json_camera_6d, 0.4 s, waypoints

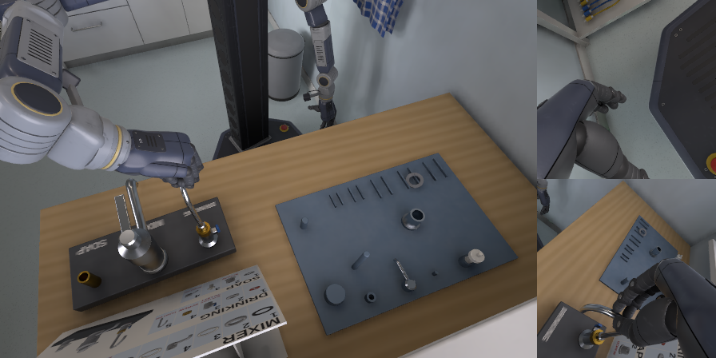R -151 -4 522, 1 50 86, 93 -33 18, 2, tips 15 37 125, 24 53 126, 7 53 126, -10 40 65, -22 39 59. L 218 -274 1395, -27 9 96, -50 -87 -6, 96, tips 15 12 123, 21 -106 124, 4 -106 125, -13 -107 122, -28 -104 102. Base. Camera 1505, 0 -50 -86
{"right": {"position": [-0.151, -0.004, 0.522], "rotation": [-0.373, -0.799, 0.471, 0.928, -0.326, 0.182], "gripper": 0.002, "thumb": [0.015, 0.037, 0.125], "index": [0.024, 0.053, 0.126], "middle": [0.007, 0.053, 0.126], "ring": [-0.010, 0.040, 0.065], "little": [-0.022, 0.039, 0.059]}, "left": {"position": [0.218, -0.274, 1.395], "rotation": [-0.824, 0.493, -0.280, -0.498, -0.865, -0.059], "gripper": 0.096, "thumb": [0.015, 0.012, 0.123], "index": [0.021, -0.106, 0.124], "middle": [0.004, -0.106, 0.125], "ring": [-0.013, -0.107, 0.122], "little": [-0.028, -0.104, 0.102]}, "base": [0.000, 0.000, 0.000]}

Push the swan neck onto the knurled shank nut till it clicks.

{"right": {"position": [-0.150, -0.003, 0.523], "rotation": [-0.374, -0.800, 0.469, 0.927, -0.331, 0.175], "gripper": 0.000, "thumb": [0.016, 0.046, 0.123], "index": [0.023, 0.050, 0.125], "middle": [0.006, 0.047, 0.124], "ring": [-0.010, 0.040, 0.063], "little": [-0.021, 0.040, 0.057]}, "left": {"position": [0.218, -0.274, 1.395], "rotation": [-0.824, 0.492, -0.282, -0.498, -0.865, -0.056], "gripper": 0.096, "thumb": [0.015, 0.012, 0.123], "index": [0.021, -0.106, 0.124], "middle": [0.004, -0.106, 0.125], "ring": [-0.013, -0.107, 0.122], "little": [-0.028, -0.104, 0.102]}, "base": [0.000, 0.000, -0.001]}
